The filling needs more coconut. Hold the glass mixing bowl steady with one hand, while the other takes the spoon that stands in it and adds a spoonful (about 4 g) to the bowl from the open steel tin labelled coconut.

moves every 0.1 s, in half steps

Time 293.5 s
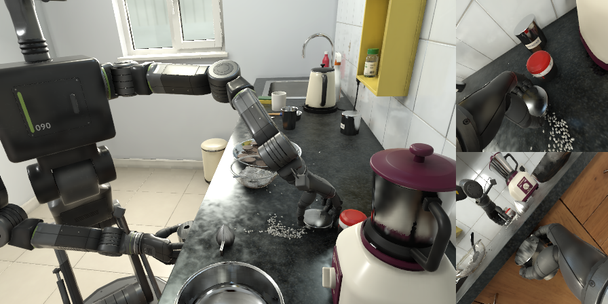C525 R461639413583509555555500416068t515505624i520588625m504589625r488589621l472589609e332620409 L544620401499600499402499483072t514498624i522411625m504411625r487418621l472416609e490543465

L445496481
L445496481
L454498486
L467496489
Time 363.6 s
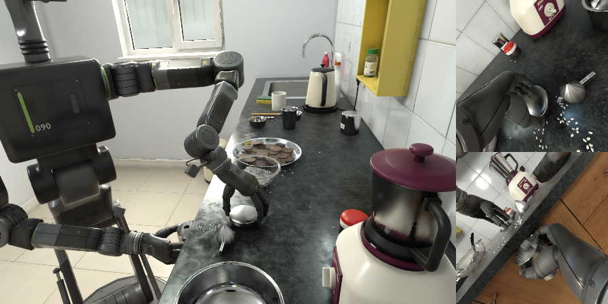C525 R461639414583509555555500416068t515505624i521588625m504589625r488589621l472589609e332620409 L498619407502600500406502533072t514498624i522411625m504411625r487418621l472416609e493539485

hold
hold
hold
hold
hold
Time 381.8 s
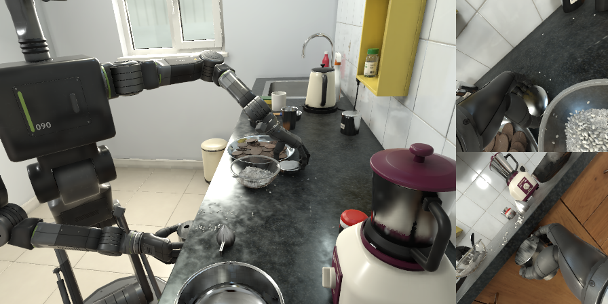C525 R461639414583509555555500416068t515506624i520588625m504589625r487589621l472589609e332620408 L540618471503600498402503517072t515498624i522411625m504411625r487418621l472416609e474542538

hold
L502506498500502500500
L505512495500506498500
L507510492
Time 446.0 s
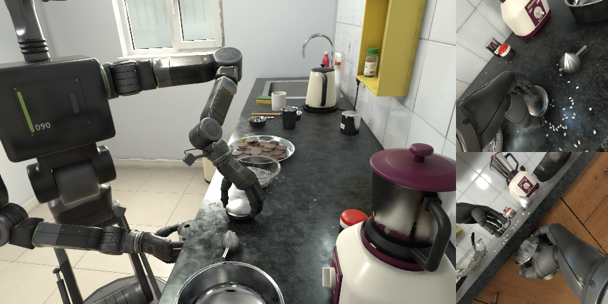C525 R461639415583509555555500416068t515506625i521588625m504589625r488590621l472589609e332620409 L496619414499600498414500550072t515498624i522411625m504411625r487418621l472416609e492537497

L494512499500508500500
L487510499500508500500
L479502496500506500500
L464498494500502500500
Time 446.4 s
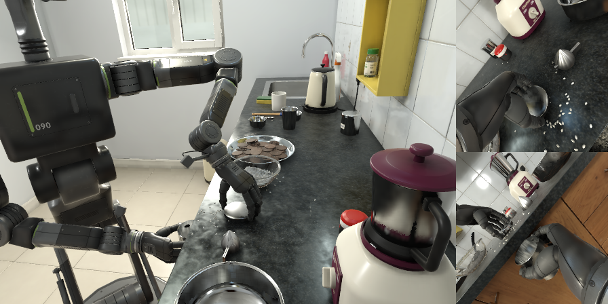C525 R461639415583509555555500416068t515506625i521588625m504589625r488590621l472589609e332620409 L494621414499600498416500554072t515498624i522411625m504411625r487418621l472416609e492538497

L451498492500496500500
L445498492500492500500
L447498491500492500500
L457498493500494500500
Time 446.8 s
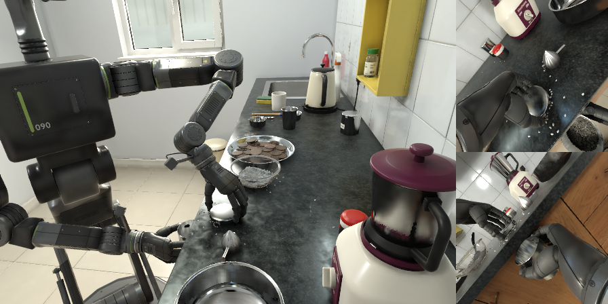C525 R461639415583509555555500416068t515506625i521588625m504589625r488590621l472589609e332620409 L483621412499600498414500551072t515498624i522411625m504411625r487418621l472416609e492539491

L469498497
L487492497
L503486497
L527488494
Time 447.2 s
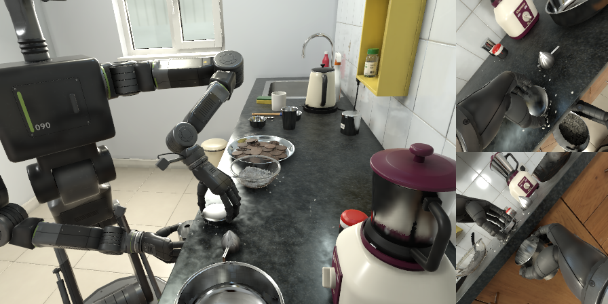C525 R461639415583509555555500416068t515506625i521588625m504589625r488590621l472589609e332620409 L480619412499600498413500550072t515498624i522411625m504411625r487418621l472416609e492539489

L547492492502498498500
L563496490
L573498488502500498500
L569498489499500496500
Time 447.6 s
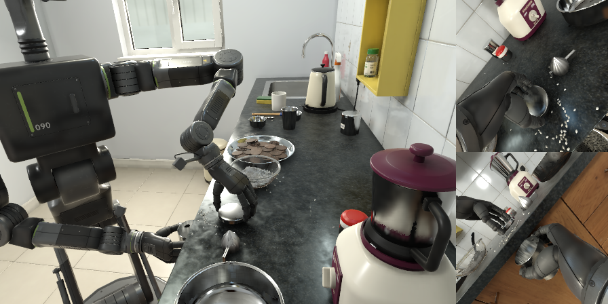C525 R461639415583509555555500416068t515506625i521588625m504589625r488590621l472589609e332620409 L493619410500600499413500549072t515498624i522411625m504411625r487418621l472416609e492538492

L556496492499500496500e501494504
L532496495e500492502
hold
hold
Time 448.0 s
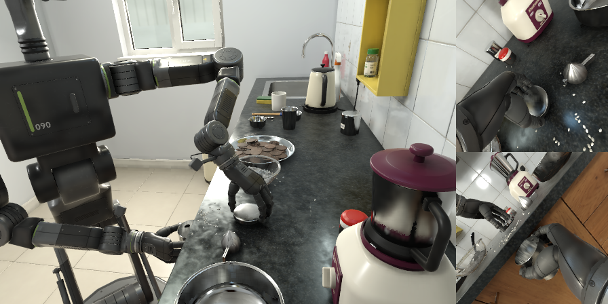C525 R461639415583509555555500416068t515506625i521588625m504589625r488590621l472589609e332619409 L501619409501600499413501549072t515498624i522411625m504411625r487418621l472416609e492537492

hold
hold
hold
L498498500
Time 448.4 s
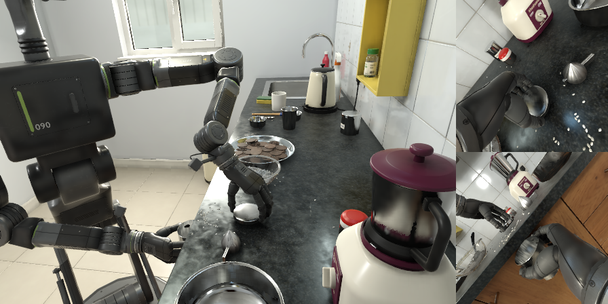C525 R461639415583509555555500416068t515506625i521588625m504589625r488590621l472589609e332619409 L501619409501600499413502549072t515498624i522411625m504411625r487418621l472416609e492537492

hold
hold
hold
hold
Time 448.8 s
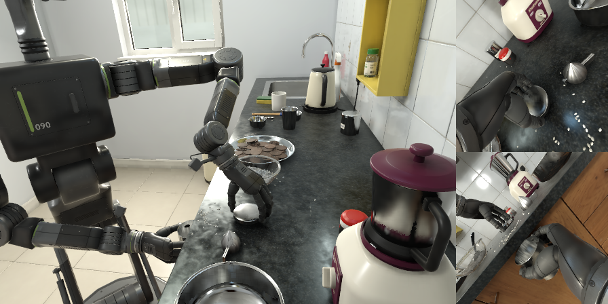C525 R461639415583509555555500416068t515506625i521588625m504589625r488590621l472589609e332619409 L501619409501600499413502549072t515498624i522411625m504411625r487418621l472416609e492537492

hold
hold
L476498503500496500500
R498498502 L450498507500492500500
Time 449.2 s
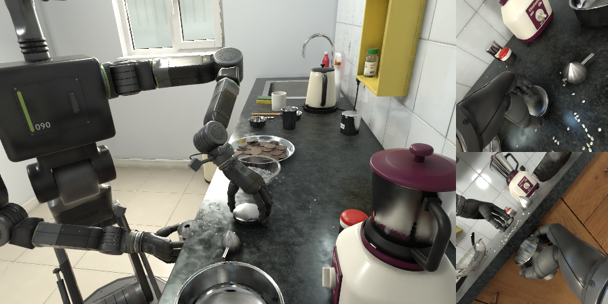C525 R461639415583509555555500416068t515506625i521588625m504589625r488590621l472589609e332619409 L500619409501600499412502548072t515498624i522411625m504411625r487418621l472416609e492537492

L430498507500490500500
R499498504 L424496508500488502500
L418498510500488502500
R498498502 L421498511500490502500
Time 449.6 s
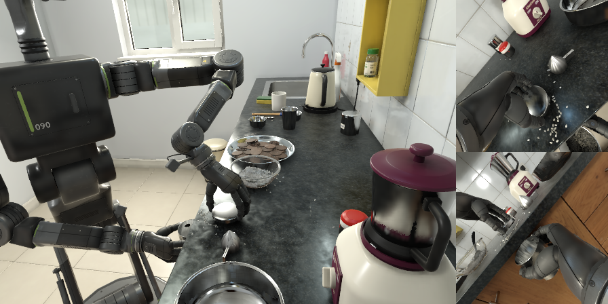C525 R461639415583509555555500416068t515506625i521588625m504589625r488590621l472589609e332620410 L484619411500600499409501541072t515498624i522411625m504411625r487418621l472416609e492538487

L428498510
L440500507502496502500
L462506504e498502474
L480510502e499502484
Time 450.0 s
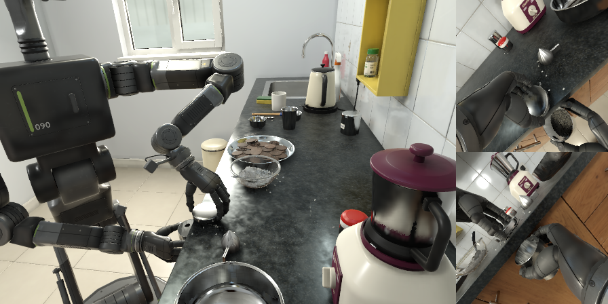C525 R461639416583509555555500416068t515506625i521588625m504589625r488590621l472589609e332619410 L472619413500600500407500538072t515498624i522411625m504411625r487418621l472416609e492540480

L486508501e500502492
L480502502
L466498505
Rt500521498r500495501 L453500508
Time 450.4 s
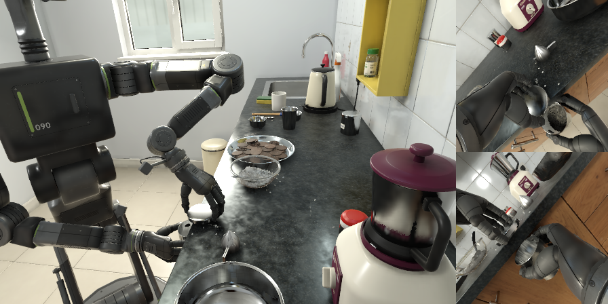C525 R461639416583509555555500416068t515506625i521588625m504589625r488590621l472589609e332620410 L468620414500600500407500538072t515498624i522411625m504411625r487418621l472416609e492540478

L446500508
L448498507
L454498506
Rr500497500 L464498506
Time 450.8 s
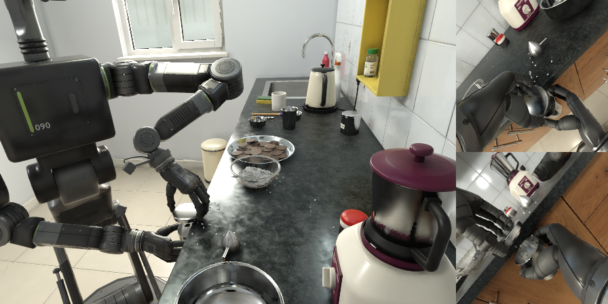C525 R461639415583509555555500416068t515506624i521588626m504589625r487589622l472589609e332620410 L458620415500600500408500538072t515498624i522411625m504411625r487418621l472416609e491543471

L484492503
L501486504
R500496502 L517488504
R499496506 L526494507500498500500
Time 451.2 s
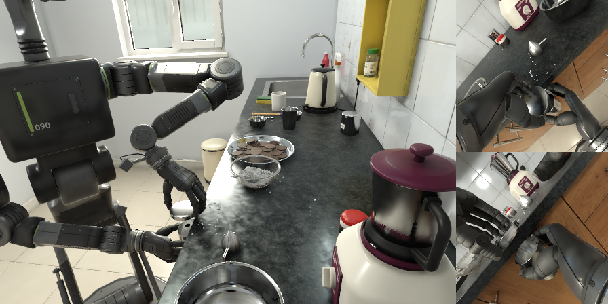C525 R461639416583509555555500416068t515506624i521588626m504589625r487589622l472589609e332620410 L458619416500600500407500538072t515498624i522411625m504411625r487418621l472416609e491542472

R500498510 L533498509500494500500
R501498514 L537498510500492500500
R502498518 L541498511500490500500
R500498520 L541498511500488500500
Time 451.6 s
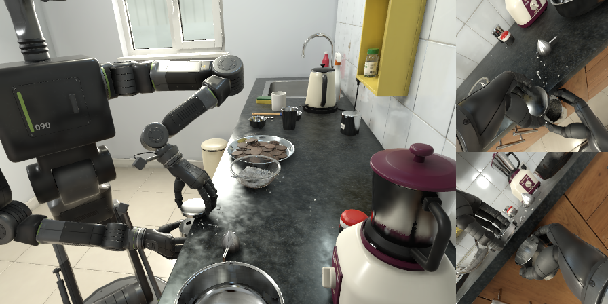C525 R462639419583509555555500416068t515506624i521588626m504589625r487589622l472589609e333620413 L466619418499600500406499533072t515498624i522411625m504411625r487418621l472416609e492541479

R500498520 L541498511500488500500
R502498520 L537498510500488500500
R502498520 L535498511500490500500
R501498516 L528498508500492500500
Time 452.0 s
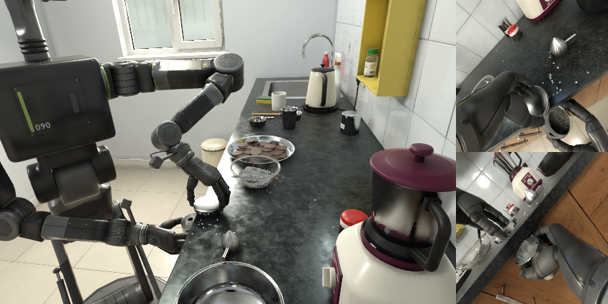C525 R462639422583509555555500416068t515506624i521588626m504589625r487589622l472589609e333620417 L473619421499600500403499526072t515498624i522411625m504411625r487418621l472416609e492540486

R501498512 L513504505e500494508
R500498508e504500499 L498510500e501498494
L487508499502502498500
L484502501502506498500
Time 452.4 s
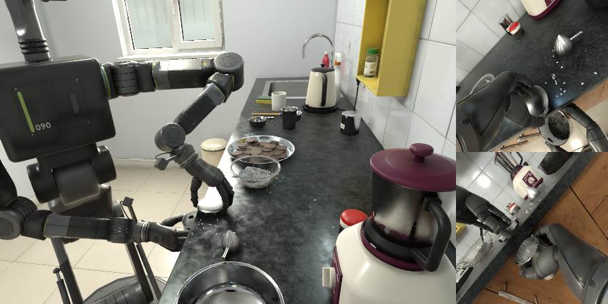C525 R463639425583509555555500416068t515506624i521588626m504589625r487589622l472589609e334620417 L475620422499600500403499524072t515498624i522411625m504411625r487418621l472416609e492540486

L472498504500508500500
L461498507500508500500
L454500506500508500500
L454500506
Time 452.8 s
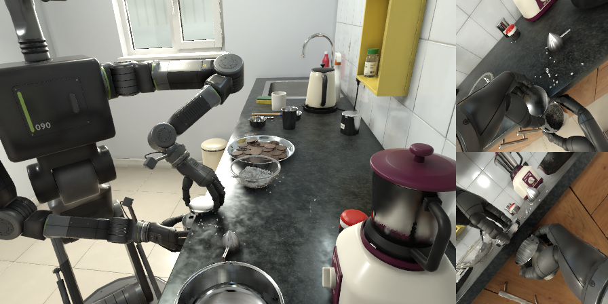C525 R463639425583509555555500416068t515506624i521588626m504589625r487589622l472589609e334620417 L468621423500600500404500529072t515498624i522411625m504411625r487418621l472416609e492541484

L454498506
L456498506
L462500506
L472498504
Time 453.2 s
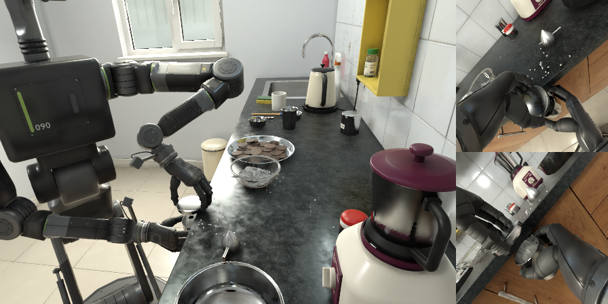C525 R463639425583509555555500416068t515506624i521588626m504589625r487589622l472589609e334620417 L460621424500600500404500530072t515498624i522411625m504411625r487418621l472416609e492543478

L488490501
L506486499
L534488495
L556494492
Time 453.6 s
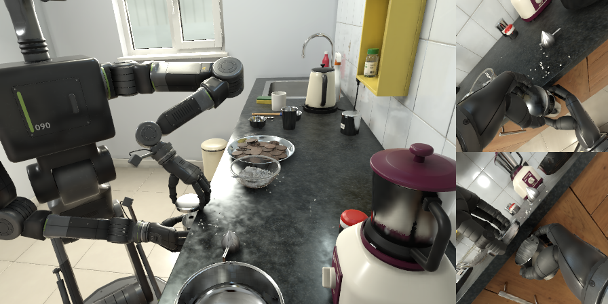C525 R463639425583509555555500416068t515506624i521588625m504589625r487589622l472589609e334620417 L461619424500600500405500530072t515498624i522411625m504411625r487418621l472416609e492542480

L567498489
L563498490
L539498493
L514498497
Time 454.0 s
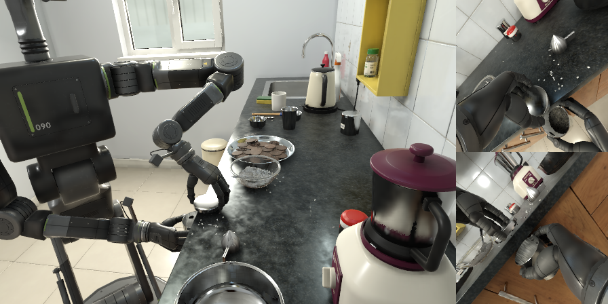C525 R463639425583509555555500416068t515506624i521588625m504589625r487589622l472589609e334620417 L473619423499600500404499530072t515498624i522411625m504411625r487418621l472416609e492540489

hold
hold
hold
hold
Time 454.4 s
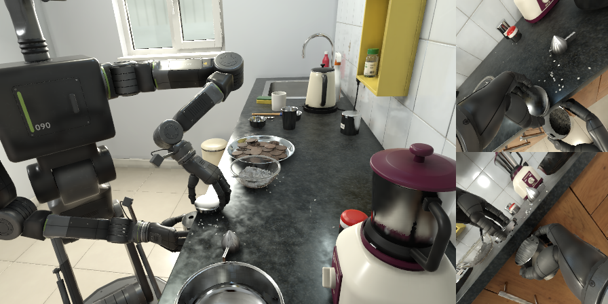C525 R463639425583509555555500416068t515506624i521588626m504589625r487589622l472589609e334620417 L474619423500600500405500530072t515498624i522411625m504411625r487418621l472416609e492540489

hold
R500498498
hold
hold
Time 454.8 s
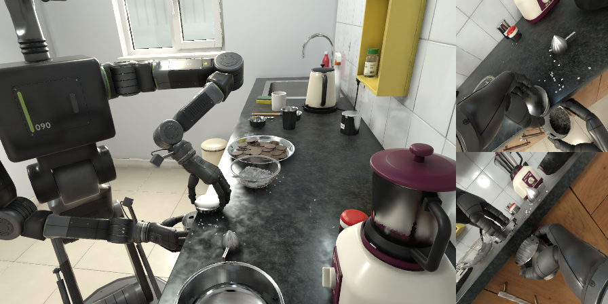C525 R463639425583509555555500416068t515506624i521588626m504589625r487589622l472589609e334620417 L474619423500600500405500530072t515498624i522411625m504411625r487418621l472416609e492540489

hold
L496504499
L494508499
L488508501500502502500
